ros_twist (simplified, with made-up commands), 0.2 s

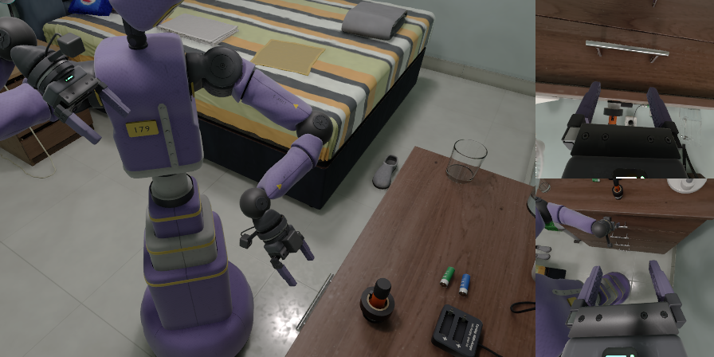R 277 -46 502, 39 63 -67, 85 -53 0, 68. L 375 269 146, 46 46 -76, -71 71 0, 68. Camera 857 94 873, -72 15 -68, 21 98 0

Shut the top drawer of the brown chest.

finished: true
